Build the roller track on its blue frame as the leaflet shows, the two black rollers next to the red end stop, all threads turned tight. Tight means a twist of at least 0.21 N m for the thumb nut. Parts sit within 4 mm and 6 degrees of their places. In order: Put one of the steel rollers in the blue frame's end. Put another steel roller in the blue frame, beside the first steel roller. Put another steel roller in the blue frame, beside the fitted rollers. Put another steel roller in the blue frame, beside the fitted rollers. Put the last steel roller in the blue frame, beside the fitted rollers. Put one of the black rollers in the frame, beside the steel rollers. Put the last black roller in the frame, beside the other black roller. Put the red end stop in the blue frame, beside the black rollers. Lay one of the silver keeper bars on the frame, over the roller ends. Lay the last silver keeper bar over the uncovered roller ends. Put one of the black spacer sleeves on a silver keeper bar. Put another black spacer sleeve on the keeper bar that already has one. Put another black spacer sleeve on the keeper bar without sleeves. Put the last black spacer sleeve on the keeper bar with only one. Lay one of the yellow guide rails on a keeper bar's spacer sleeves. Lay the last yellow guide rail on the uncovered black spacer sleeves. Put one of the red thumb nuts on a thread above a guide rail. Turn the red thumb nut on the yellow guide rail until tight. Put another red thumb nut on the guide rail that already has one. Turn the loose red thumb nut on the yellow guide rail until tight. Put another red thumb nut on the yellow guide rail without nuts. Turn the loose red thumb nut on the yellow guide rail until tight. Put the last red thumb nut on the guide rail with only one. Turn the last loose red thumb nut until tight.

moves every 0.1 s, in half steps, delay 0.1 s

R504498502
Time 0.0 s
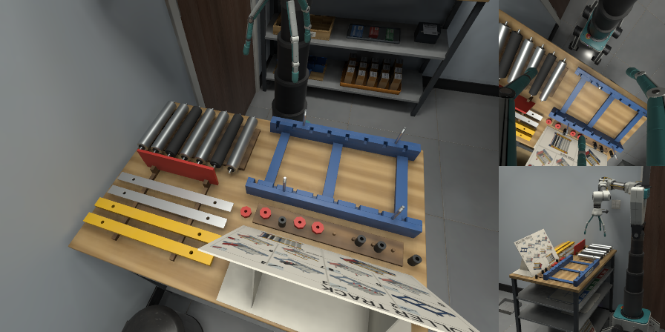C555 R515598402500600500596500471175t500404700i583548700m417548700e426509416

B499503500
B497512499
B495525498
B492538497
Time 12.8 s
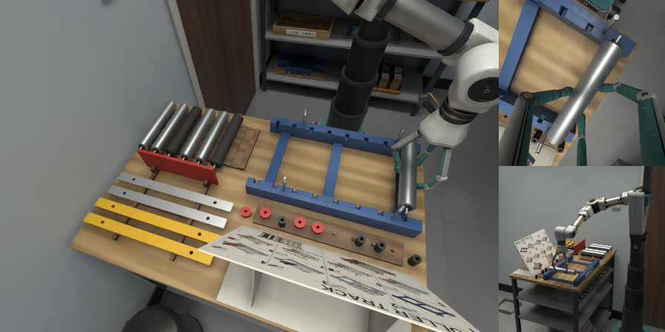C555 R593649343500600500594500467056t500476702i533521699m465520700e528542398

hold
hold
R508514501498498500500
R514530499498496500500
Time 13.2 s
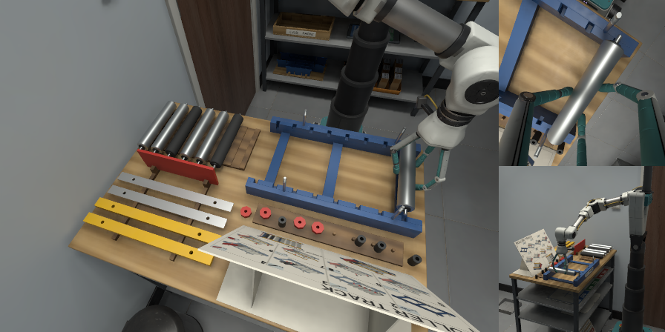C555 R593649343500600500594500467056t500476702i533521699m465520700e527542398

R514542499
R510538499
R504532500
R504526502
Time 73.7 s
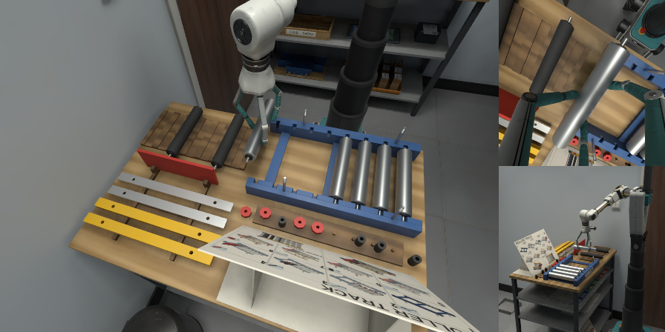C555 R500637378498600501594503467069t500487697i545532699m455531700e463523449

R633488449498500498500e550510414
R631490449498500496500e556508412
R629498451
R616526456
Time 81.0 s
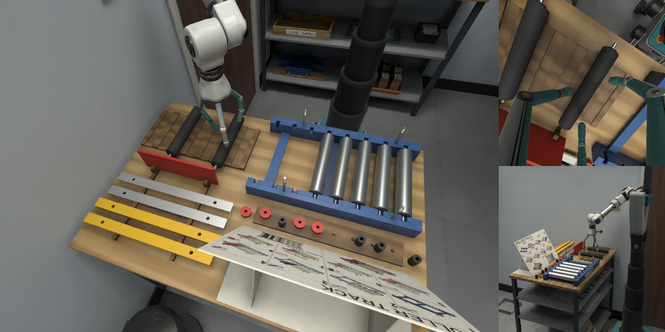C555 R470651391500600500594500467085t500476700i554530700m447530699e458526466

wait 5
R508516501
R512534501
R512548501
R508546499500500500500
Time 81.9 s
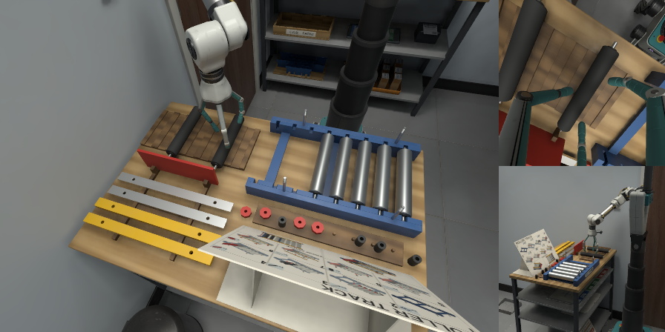C555 R471654391500600500594500467084t500475700i553530700m448530699e458527465

R504538500
R502528500
R504516502
R502506502
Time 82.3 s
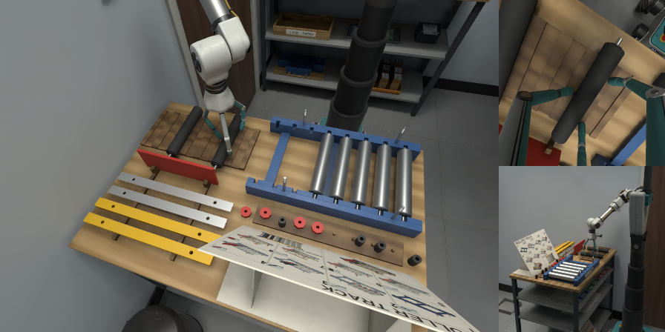C555 R471662391500600500594500467084t500475700i553530700m448530699e459531462

hold
hold
hold
Rt500514498i490495500m510495500
Rt500520494
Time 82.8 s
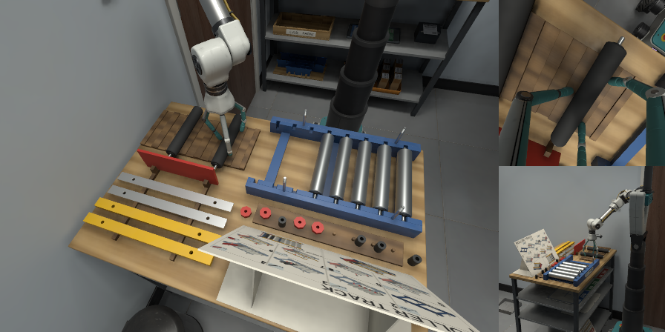C555 R471663391500600500594500467084t500475700i553530700m448530699e459532462

Rt500519494i492495500m509495500
Rt500520493i491492500m510491500
Rt500520493i487486499m512486500
Ri486482499m513482499
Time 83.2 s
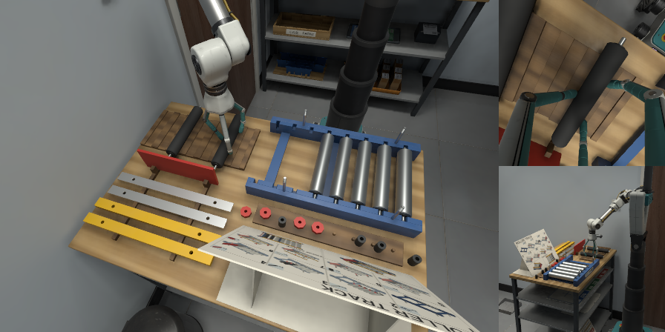C555 R471663391500600500594500467070t500485698i545530700m455530700e459532462

Ri487480498m512478498
Ri488477498m511477498
Ri489477498m511477498
hold
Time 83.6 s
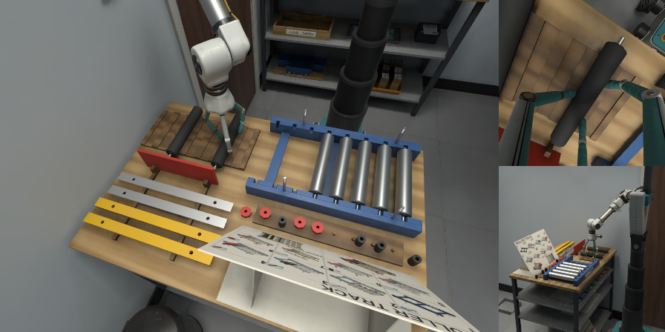C555 R471663391500600500594500467067t500482699i544526700m456526700e459532462

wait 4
R500496502
hold
hold
R500476502
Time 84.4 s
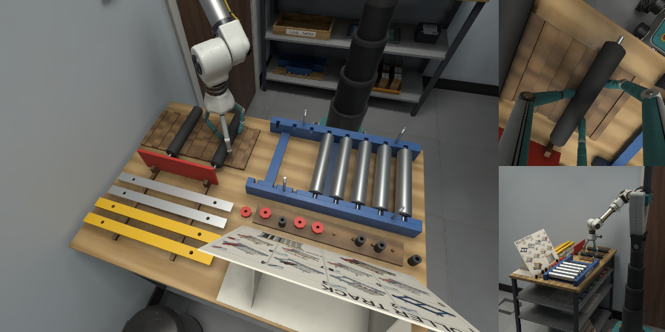C555 R471663391500600500594500467067t500481699i544525700m456525700e459532462

R504452500
R523422494e491464515
R550404484
R585410473
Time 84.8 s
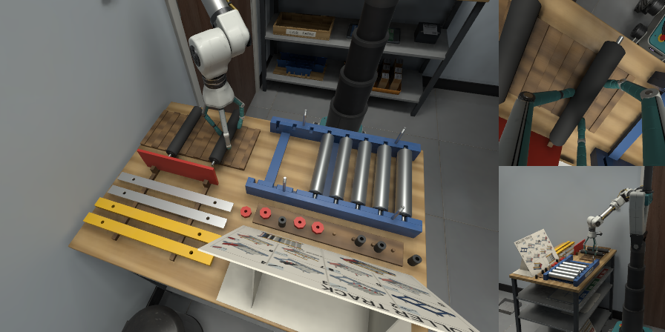C555 R472655391500600500594500467067t500480699i544525700m456524700e458529464

R612428463
R628444457e515490443
R630448453e520490433
R632450455e524490428
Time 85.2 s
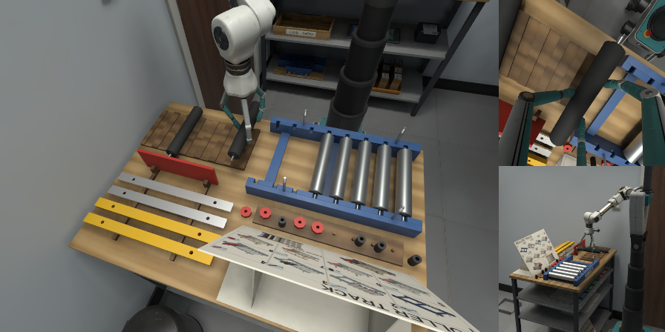C555 R490643384500600500594500467067t500480699i544525700m456524700e459525459

R632450457e528490426
R632450457e535492421
R628452453e539492419
R617458444e548494414
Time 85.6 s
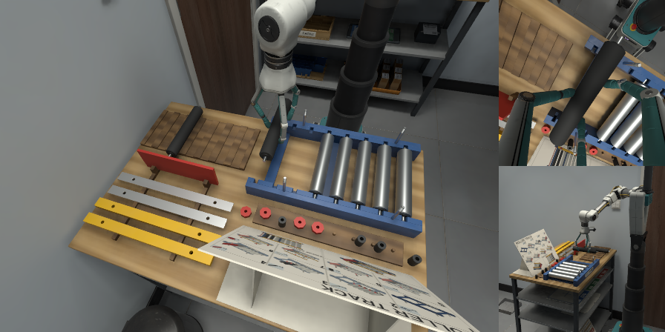C555 R513635377500600500594500467067t500480699i544525700m456524700e464523446

R600476438e551500416
R563526447e543522437
R529578468e533548461
R505600488e522558482
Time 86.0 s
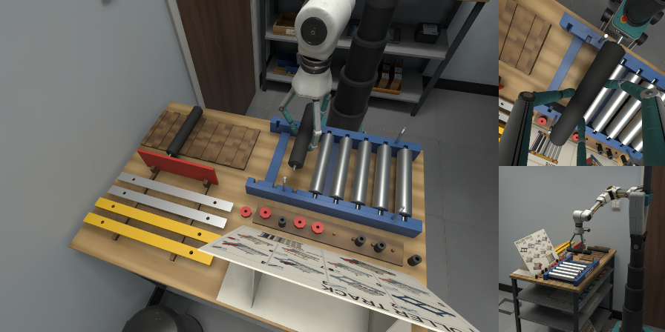C555 R528635367499600501594501467067t500480699i544525700m456524700e473523431

R500588500498498498500e515550491
R500552502e508532497
hold
hold
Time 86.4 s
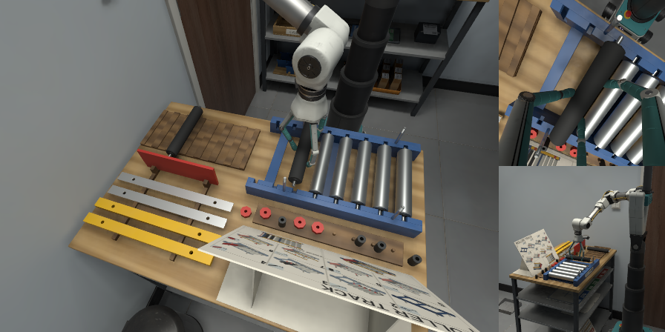C555 R528649366500600500595500468067t500480699i544525700m456524700e477532428

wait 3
R504496502
hold
hold
R508512501500502502500
R512530499
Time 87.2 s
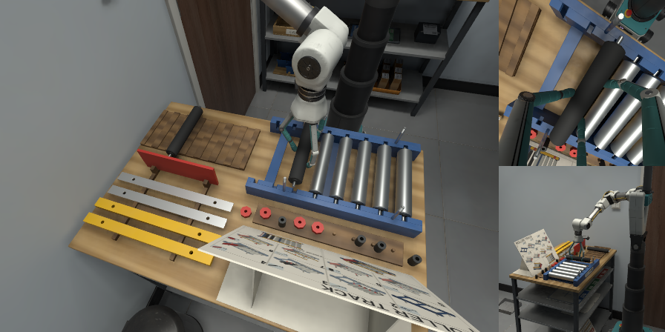C555 R528649366501600500595499468067t500480699i544525700m456524700e477532428

R512542501
R508538499
R504530502
R502522502
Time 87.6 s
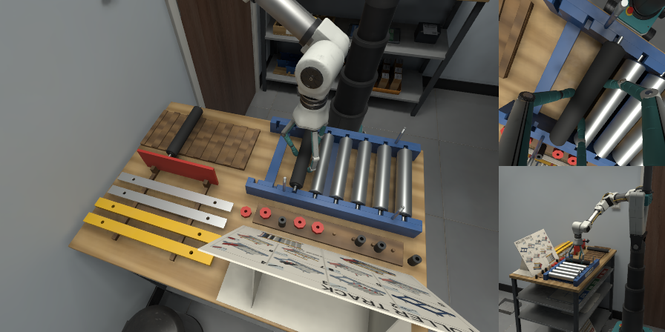C555 R529656366500600500594500467067t500480699i544525700m456524700e479536427

R502512502
hold
R502498500498500500500
hold
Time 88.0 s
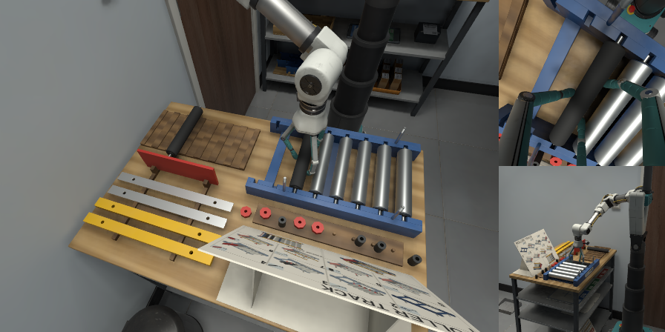C555 R529659366500600500594500467067t500480699i544524700m456524700e480539426

hold
Rt500494500i509505500m491505500
Rt500490501i516509500m484509500
Rt500487501i519511499m481511499
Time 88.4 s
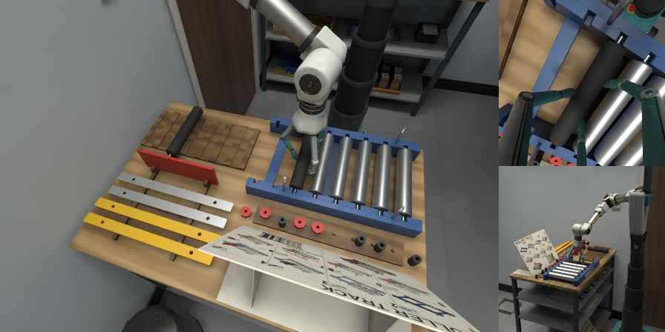C555 R529659366500600500594500467069t500479699i545525700m456525700e480539427

R502500502t500494501i510507499m490507499
R504496500t500503500i500503499m501502499
R506496501t500507500i491499499m510498499
Ri486498500m514496500
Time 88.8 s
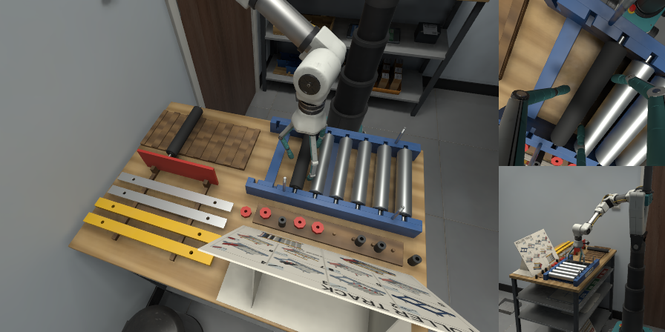C555 R529659366500600499594500467098t500470700i560532700m440533700e480539427

Ri483496500m517494500
R504500502t500501499i487495500m505497500
Ri498497501m496500501
Ri508501501m491503501
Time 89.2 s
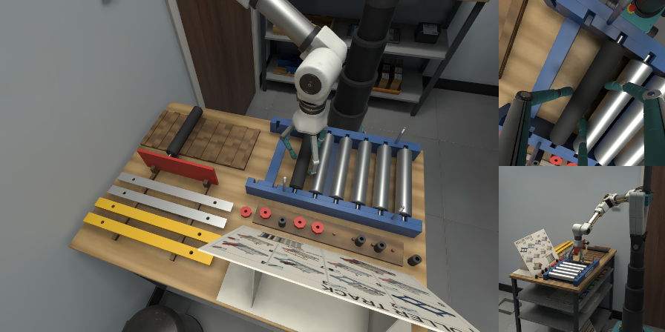C555 R529659366500600499594500467070t500475700i541528699m458527700e480539427

Ri511503500m493503500
Ri508503499
R502494500
R502478500
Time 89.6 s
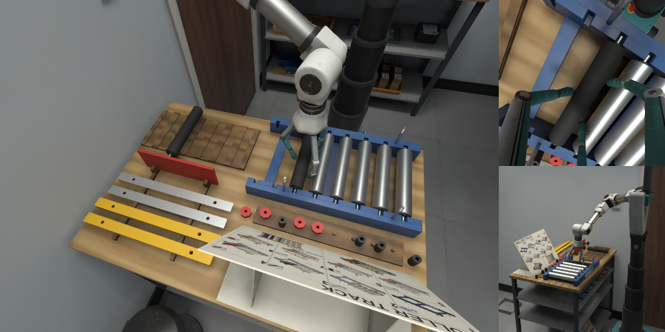C555 R530659366500600499594500467082t500475699i551529700m449530700e480539427

R502456502
R495432512e477458514
R484422523
R449442538
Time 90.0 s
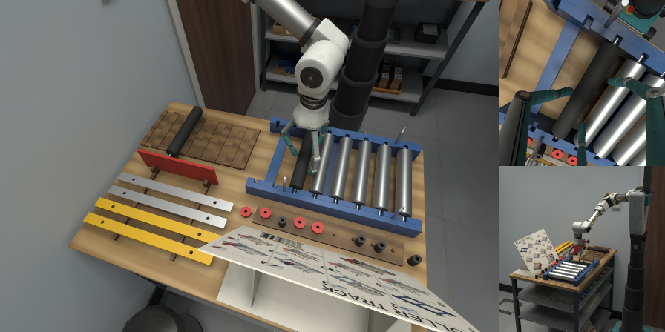C555 R529654366500600499594500467084t500475699i552530699m448530700e478536428

R414472549
R383496554502500500500
R373504553e448482586
R371506551
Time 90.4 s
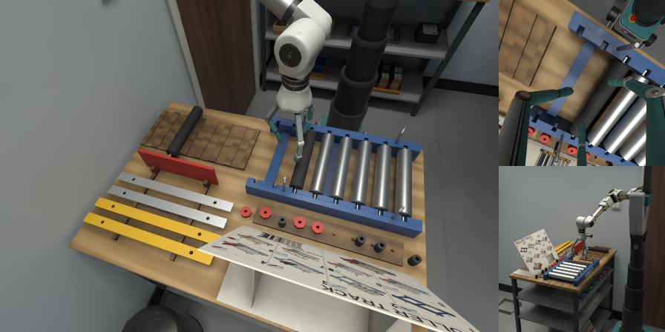C555 R517647373500600499594500467084t500475699i552530699m448530700e469530439

R373504551
R373504551
R373504551e471490576
R373506551e476488572
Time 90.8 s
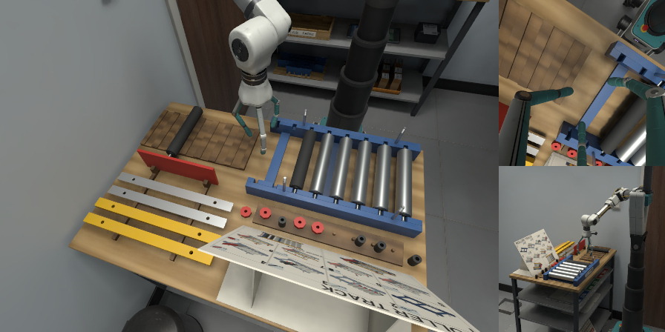C555 R494648382500600500594500467084t500475699i552530699m448530700e462527453

R373506549e480488567
R373504549e483492563
R371504551e487496559
R371504551e490496549
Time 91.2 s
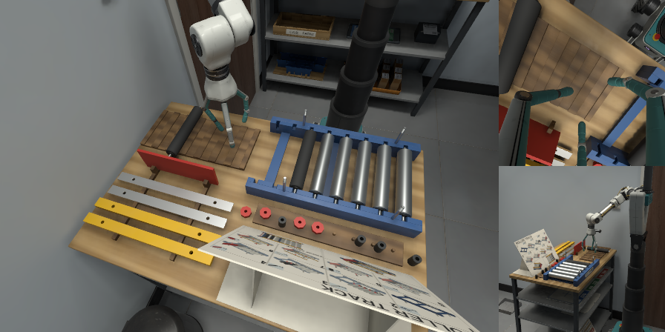C555 R472650390500600500594500467084t500475699i552530699m448530700e458525465

R373504551
R373504549
R377502548
R396502541
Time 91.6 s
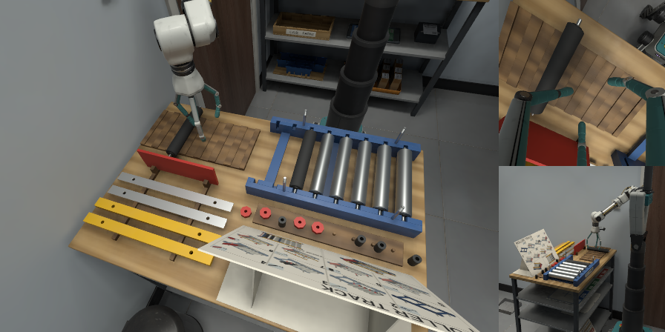C555 R449651398500600500594499467084t500475699i552530699m448530700e456524474

R421500533
R454498520
hold
hold
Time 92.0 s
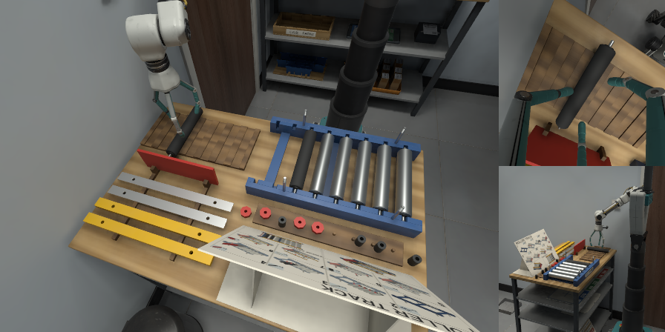C555 R433652404501600500594499467084t500475699i552530699m448530700e456525477

hold
hold
hold
R508516501
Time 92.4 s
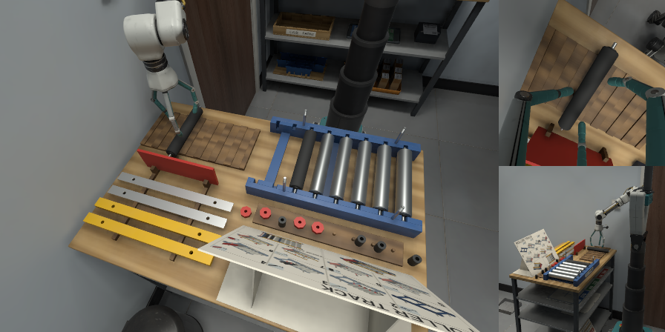C555 R432652405500600500594500467084t500475699i552530699m448530700e456525477

R510534499e504514472
R512546499
R508546499
R506538503
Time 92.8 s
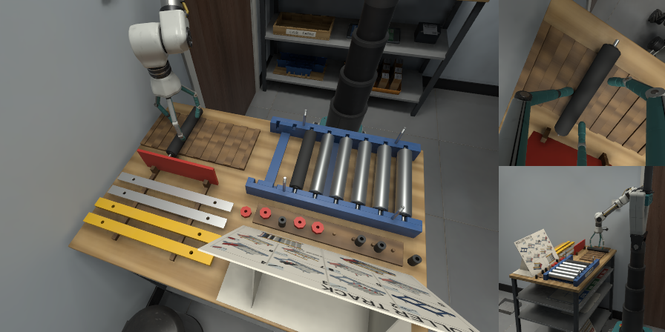C555 R433657404500600500594500467084t500475699i552530699m448530700e456527474

R504530504
hold
hold
R502498500
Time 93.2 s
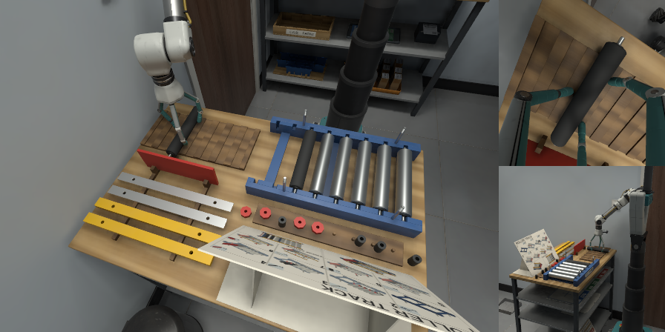C555 R434663404500600500594500467084t500475699i552530699m448530700e457530472

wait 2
Rt500510501i490495500m510494500
Rt500517496
R504496502t500519494i491495500m509495499
Rt500520493i491492500m509492499
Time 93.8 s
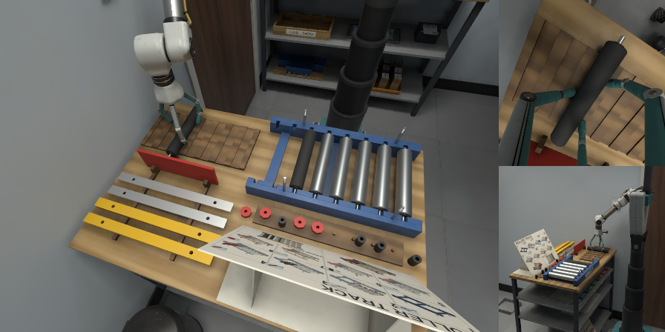C555 R433663404500600500594500467072t500482700i546528700m454528700e457530471

Rt500520492i489487499m511488498
Rt500520493i487483499m513483499
Ri487480498m513480498
Ri489477498m512478498
Ri489477498m511477498
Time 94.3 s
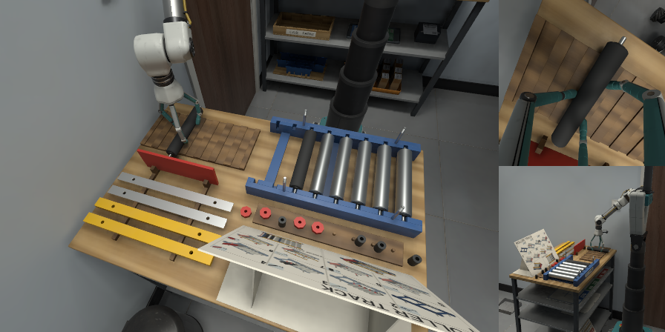C555 R433663404500600500594500467067t500484698i544528700m456528700e457530471

hold
hold
hold
R502478502
R504456502
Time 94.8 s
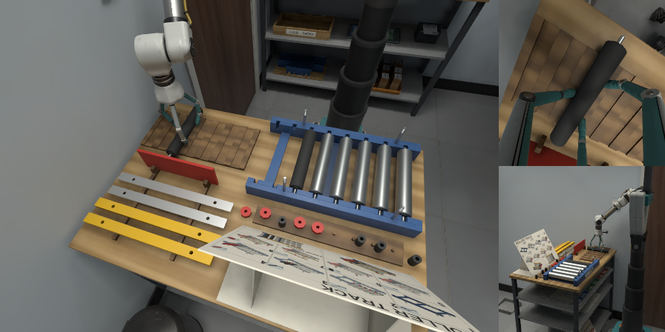C555 R434663404500600500594500467067t500481699i544526700m456526700e457530471

R514424495
R531404491
R562416475e495468514
R593444464
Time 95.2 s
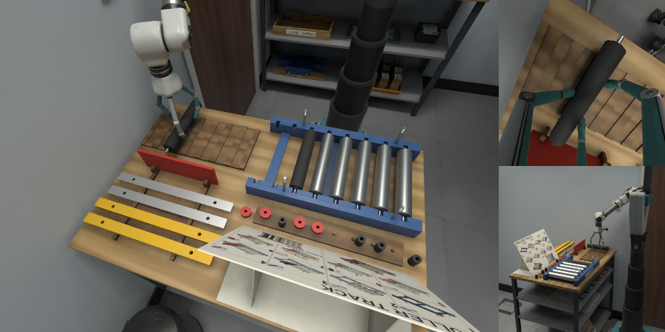C555 R435653404500600500594500467067t500480699i544525700m456524700e456526476

R617476452502500500500
R625492450
R627498449e509506447
R627500451e511506443
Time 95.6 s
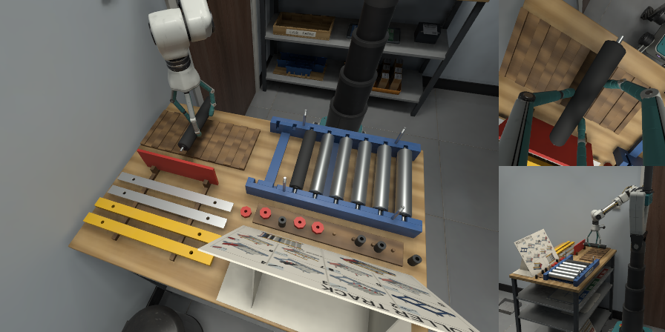C555 R452647396499600500594501467067t500480699i544525700m456524700e456523473

R627498451e513506439
R627498451e518512433
R627500451e520516433
R627500451e524512426
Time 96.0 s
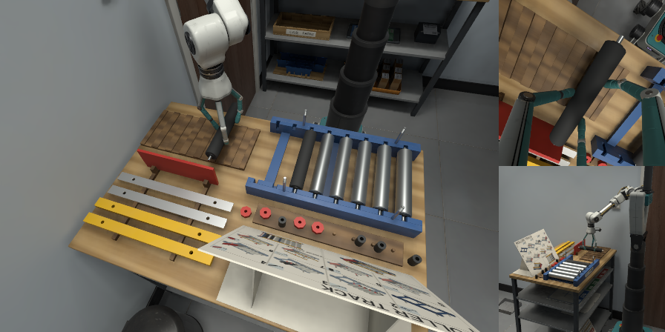C555 R473648388499600501594501467067t500480699i544524700m456524700e458525463

R625500450
R625498450498500498500
R625500450
R621500452
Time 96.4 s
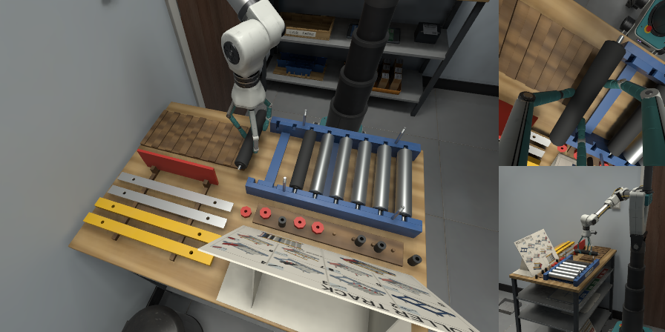C555 R495649379499600501594501467067t500480699i544524700m456524700e463527450

R604498461e538516433
R581498471e533508445
R548496482e521504466
hold
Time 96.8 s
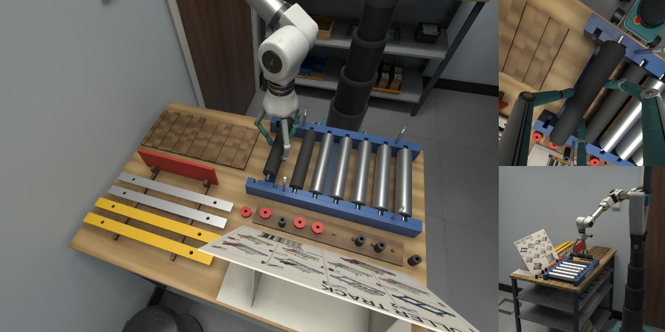C555 R513649371500600500594500467067t500480699i544525700m456524700e470530438

hold
hold
hold
hold
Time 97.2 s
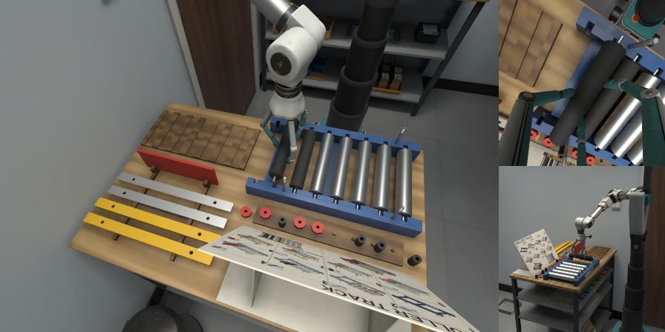C555 R515650370500600500594500467067t500480699i544524700m456524700e471530436

R506512501
R508530501
R508540501
R506538501500498502500
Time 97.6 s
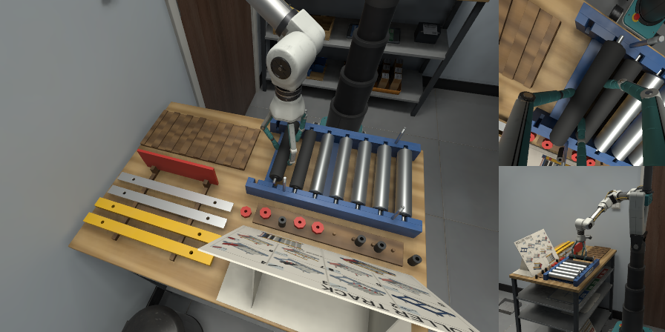C555 R516653370500600500594500467067t500480699i544524700m456524700e471532435

R502530500
R502524502
hold
hold
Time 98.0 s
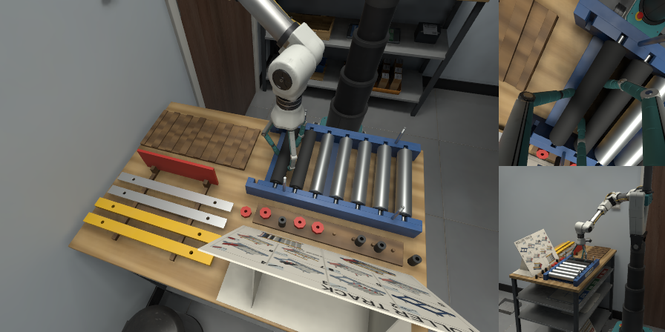C555 R516659370500600500595500468067t500480699i544525700m456524700e473536434

R504498502
R504496502
hold
Rt500493500i509505500m491505500
Rt500489500i516509500m484509500
